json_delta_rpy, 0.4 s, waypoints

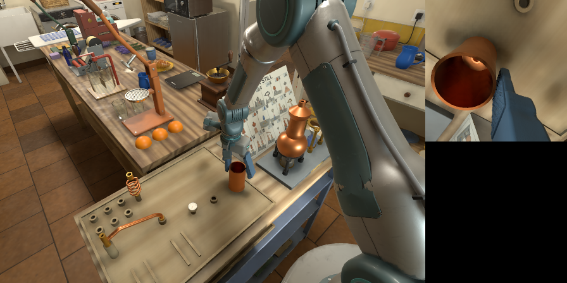R 510 -231 102, 1 1 -100, 98 21 1, 75. Base. Camera 148 234 738, 52 -55 -66, -74 -67 -3

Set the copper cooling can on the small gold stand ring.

{"arm": {"position": {"x": -0.2, "y": -0.1, "z": -0.2}, "rotation": {"roll": 0.1, "pitch": 0.2, "yaw": 0.0}, "grip": 0.57}, "base": {"forward": 0.0, "left": -0.2, "turn_left": 0.0}}
